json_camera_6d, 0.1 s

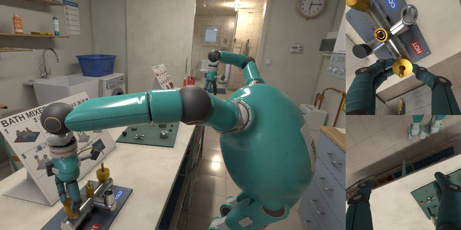R 231 -125 1318, -4 94 34, -58 25 -78, 126, tips 0 -75 146, 12 74 147, -12 74 147. L -263 226 552, -6 93 36, 65 30 -69, 32, tips 0 24 145, 12 -25 146, -12 -24 146. Base. Camera 501, 5 -94 -33
{"right": {"position": [0.231, -0.125, 1.318], "rotation": [0.817, 0.225, -0.531, -0.575, 0.252, -0.778], "gripper": 0.126, "thumb": [0.000, -0.075, 0.146], "index": [0.012, 0.074, 0.147], "middle": [-0.012, 0.074, 0.147]}, "left": {"position": [-0.263, 0.226, 0.552], "rotation": [0.754, -0.194, 0.628, 0.655, 0.304, -0.692], "gripper": 0.032, "thumb": [0.000, 0.024, 0.145], "index": [0.012, -0.025, 0.146], "middle": [-0.012, -0.024, 0.146]}, "base": [0.000, 0.000, 0.000]}

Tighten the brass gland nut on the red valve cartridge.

{"right": {"position": [0.231, -0.125, 1.318], "rotation": [0.817, 0.225, -0.531, -0.575, 0.253, -0.778], "gripper": 0.126, "thumb": [0.000, -0.075, 0.146], "index": [0.012, 0.074, 0.147], "middle": [-0.012, 0.074, 0.147]}, "left": {"position": [-0.264, 0.226, 0.551], "rotation": [0.977, -0.039, 0.207, 0.207, 0.357, -0.911], "gripper": 0.017, "thumb": [0.000, 0.005, 0.138], "index": [0.012, -0.010, 0.142], "middle": [-0.012, -0.009, 0.141]}, "base": [0.000, 0.000, 0.000]}
